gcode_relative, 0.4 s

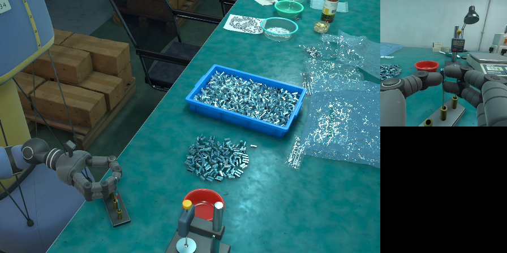R 707 -361 111, 100 -3 -6, -3 -100 0, 0, tips 0 -13 159, 15 9 160, -15 9 160. Camera 1170 -1036 978, -27 72 -64, 93 37 2

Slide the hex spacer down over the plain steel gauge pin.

G91 G1 X-0.6 Y-0.4 Z-2.0 A-0.1 B-0.1 C0.0 S0.0
